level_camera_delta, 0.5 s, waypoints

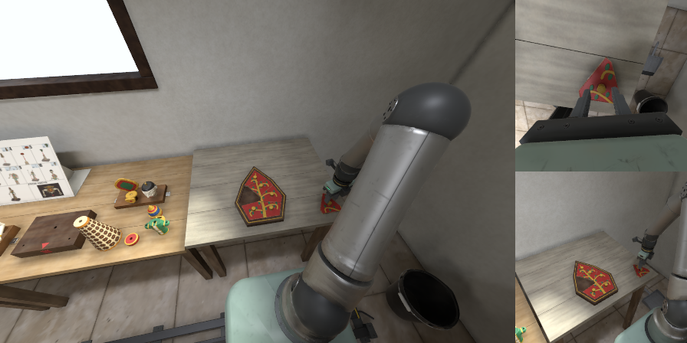R 324 676 442, 0 100 0, 91 0 42, 38. Camera 733, 0 75 66, 100 0 0

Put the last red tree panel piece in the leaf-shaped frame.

R502529497500500500500
